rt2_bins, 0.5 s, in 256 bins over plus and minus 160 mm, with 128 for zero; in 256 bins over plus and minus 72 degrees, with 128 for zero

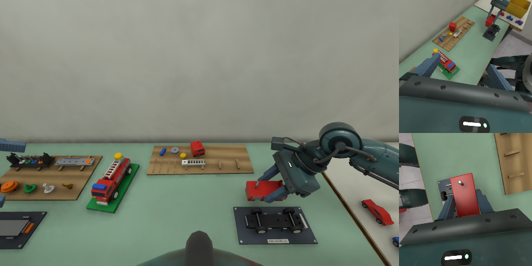R 359 -184 104, 0 47 -89, 100 0 0, 47. L 290 335 278, 38 -73 -57, -90 -42 -6, 110. Base. Head 0 40. Camera 114 0 510, 77 0 -64, 0 -100 0

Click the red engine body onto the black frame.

0 98 125 123 129 128 127 171 128 128 128 128 128 128 0 128 128 128 128 128
